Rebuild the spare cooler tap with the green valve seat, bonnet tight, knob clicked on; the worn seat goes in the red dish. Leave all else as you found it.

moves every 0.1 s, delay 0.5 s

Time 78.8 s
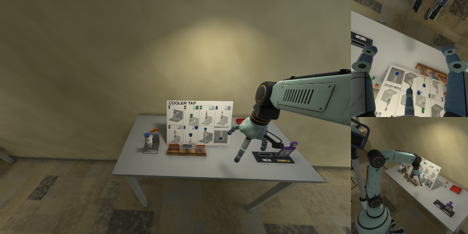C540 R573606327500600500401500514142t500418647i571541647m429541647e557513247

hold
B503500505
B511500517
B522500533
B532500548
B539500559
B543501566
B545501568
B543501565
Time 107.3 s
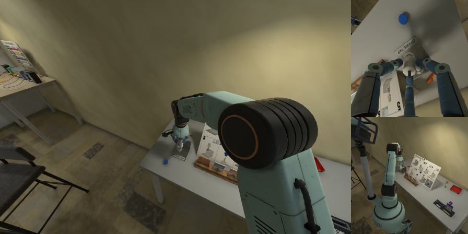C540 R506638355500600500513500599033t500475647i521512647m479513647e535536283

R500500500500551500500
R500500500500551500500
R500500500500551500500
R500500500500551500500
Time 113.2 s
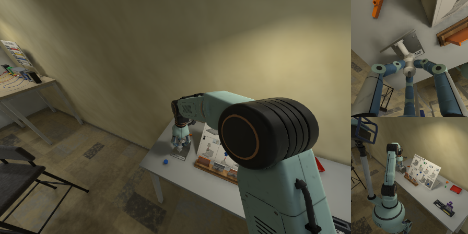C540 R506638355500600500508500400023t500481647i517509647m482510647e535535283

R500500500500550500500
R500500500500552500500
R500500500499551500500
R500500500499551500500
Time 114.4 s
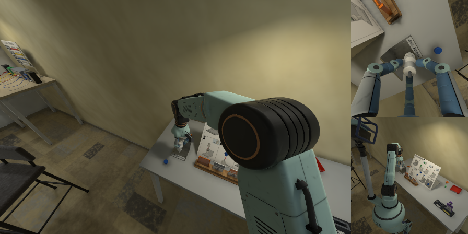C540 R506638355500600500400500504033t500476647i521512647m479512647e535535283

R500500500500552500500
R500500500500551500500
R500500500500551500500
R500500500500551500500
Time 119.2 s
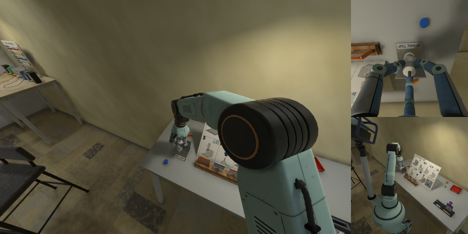C540 R506637355500600500439500579021t500482647i516509646m484509647e535536283

R500498500501449500500
R500497500501453500500
R500497500500470500500
hold
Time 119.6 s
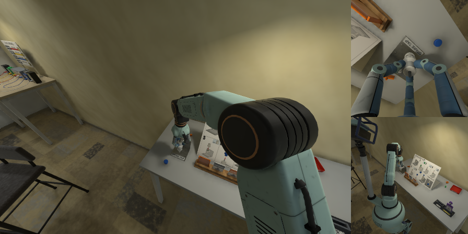C540 R506637355500600500401501512021t500482647i516510646m484510647e535536283

hold
hold
Rt500507497i492494496m508495496
R500498500500501500500t500501500i499500500m501500500
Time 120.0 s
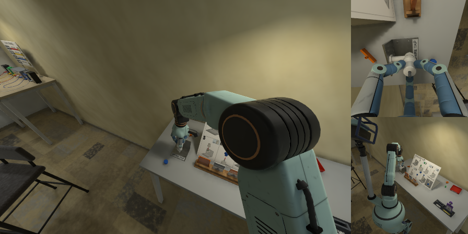C540 R506637355500600500419500441021t500482647i516510646m483510647e535535283

R500498500500502500500t500498500i502501500m498501500
R500498500500504500500t500496500i503502500m496502500
R500499500500511500500t500494499i505502499m495502499
R500500500500520500500
R500501500500535500500i502501500m498501500
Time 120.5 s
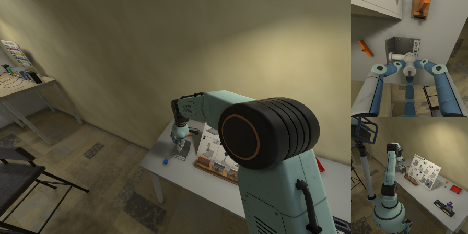C540 R506637355500600500425500434022t500482647i516510646m483510647e535535283

R500501500500547500500t500499500
R500501500500552500500t500501500m501499500
R500501500500554500500t500501500
R500501500500554500500
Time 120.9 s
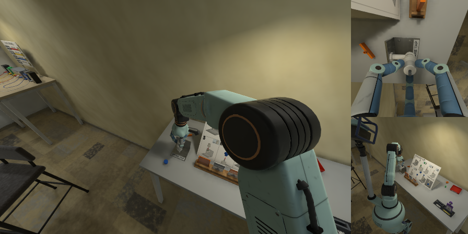C540 R506636355500600500419500441029t500478647i519511646m480512647e535535283

R500500500499554500500
R500500500499553500500
R501500500500554500500
R500500500500554500500
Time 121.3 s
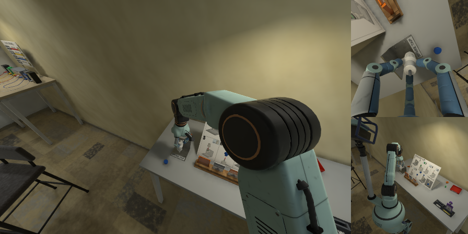C540 R506636355500600500400500502034t500475647i522513646m478513647e535535283

R500500500500554500500
R500501500500553500500
R500501500500554500500
R500500500500554500500
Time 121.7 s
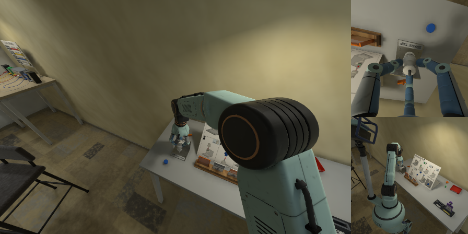C540 R506637355500600500434500575033t500476647i521513646m479512647e535535283

R500500500500554500500
R500500500500554500500
R500500500500554500500
R500500500500553500500
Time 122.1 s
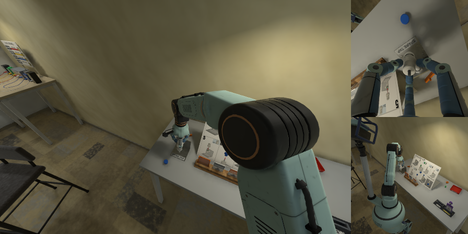C540 R506637355500600500509500600033t500476647i521513646m479512647e535535283

R500501499500549499500
R500501500500531499500
R500500500500511500500
hold
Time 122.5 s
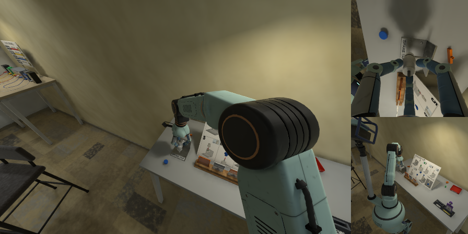C540 R506637355500600500580500560033t500476647i521513646m479512647e535535283

hold
Rt500505500i496498500m505498500
R500500500500499500500
R500500500500498500500t500505500i496498500m505497500
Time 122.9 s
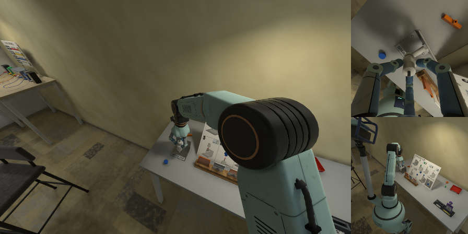C540 R506637355500600500600500498033t500476647i521513646m479512647e535536283

Rt500500499i496497500m505497500
R500500500500499500500t500499500i496497500m501499500
R500500500500499500500i496497500
R500500500500498500500t500507498i494497497m508495496
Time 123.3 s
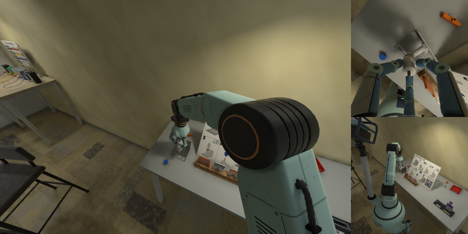C540 R506637355500600500600500497029t500478647i520512647m481511647e535535283

R500500500500494500500t500512495i488493493m514492492
R500500500500476500500t500511496m514492493
R500500500500458500500t500511495i488492492m515492492
R500500500500451500500t500512495i487492492m515492492
